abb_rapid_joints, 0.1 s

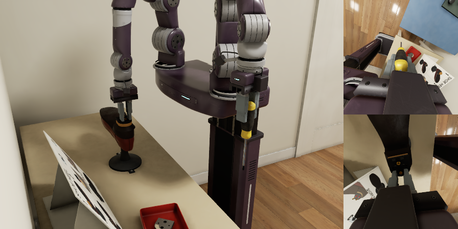R joints -9 6 48 120 2 6 104, 281 -153 234, -1 0 -100, -99 12 1, 19. L joints 60 -15 25 124 0 46 38, 180 397 420, 0 0 -100, 99 14 0, 29. Torso joints 839. Base. Camera 798 1023 795, -48 -78 -40, -85 53 -1
T_ROB_R: MoveAbsJ [-8.9,6.2,48.4,120.4,1.7,5.5,103.9], vmax, fine, tool0;
T_ROB_R: g_MoveTo 19.0;
T_ROB_L: MoveAbsJ [60.1,-14.9,24.6,124.2,-0.1,46.0,38.2], vmax, fine, tool0;
T_ROB_L: g_MoveTo 28.6;
Set_torso [838.8];
Set_base [0.0,0.0,0.0];

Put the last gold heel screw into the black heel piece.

T_ROB_R: MoveAbsJ [-8.9,5.3,47.6,121.1,1.5,6.4,104.1], vmax, fine, tool0;
T_ROB_L: g_MoveTo 0.0;
Set_base [0.0,0.1,0.0];
